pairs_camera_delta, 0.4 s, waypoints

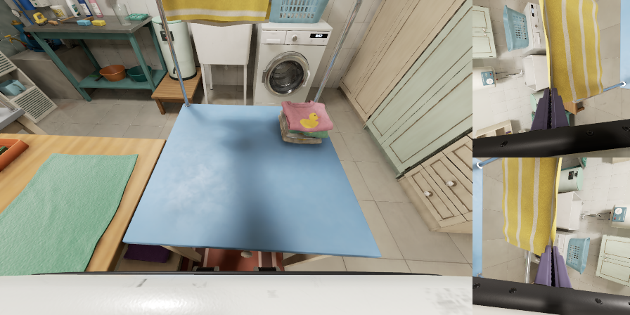R 70 -472 289, -5 -35 94, 7 -94 -34, 3. L -157 -480 295, 13 -34 93, 3 94 34, 3. Base. Head 0 52. Camera 1228, 0 -61 -79

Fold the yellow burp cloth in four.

R: position x=+1 y=+0 z=-32 rotation rx=+2.0 ry=+0.0 rz=+0.0 grip=-3 | L: position x=+0 y=-1 z=-32 rotation rx=-2.0 ry=+0.0 rz=+0.0 grip=-3 | base forward=+0 left=+0 turn_left=+0.0
